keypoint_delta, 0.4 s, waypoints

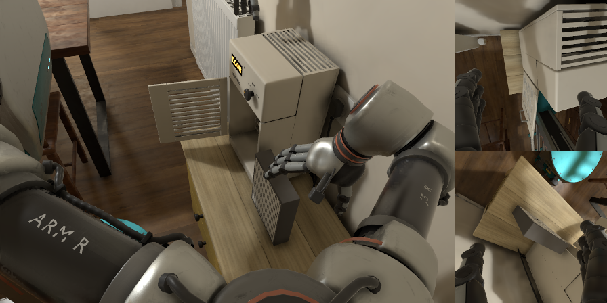R 153 473 370, -22 94 25, -83 -32 46, 126, tips 0 -75 145, 23 74 147, 0 74 147, -23 74 147. L 63 351 911, 10 96 -25, 18 -26 -95, 126, tips 0 76 145, 23 -74 147, 0 -74 147, -23 -74 147. Base. Camera 782, 0 71 70, 100 0 0

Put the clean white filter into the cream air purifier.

R488536495489478620461462487t500500500i500500500m500500500r500500500 L500500500
